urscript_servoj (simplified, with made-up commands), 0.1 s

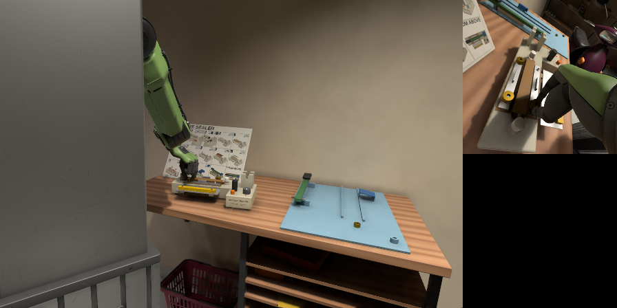R joints 26 33 58 -113 132, 404 -521 897, 2 -6 -100, -90 -44 1, 5, tips 14 32 123, 16 59 124, 7 45 63, -10 43 56. Torso joints 820. Base. Camera -594 62 1235, 76 -61 -20, -62 -78 4
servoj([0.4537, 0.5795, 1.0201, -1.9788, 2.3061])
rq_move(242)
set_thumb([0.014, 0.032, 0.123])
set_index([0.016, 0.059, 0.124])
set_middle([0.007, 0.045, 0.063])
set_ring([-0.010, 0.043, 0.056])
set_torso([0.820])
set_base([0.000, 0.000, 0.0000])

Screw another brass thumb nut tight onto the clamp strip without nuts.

servoj([0.4607, 0.5837, 1.0064, -1.9666, 2.3038])
rq_move(255)
set_thumb([0.020, 0.051, 0.117])
set_index([0.019, 0.043, 0.118])
set_base([0.000, 0.000, -0.0001])
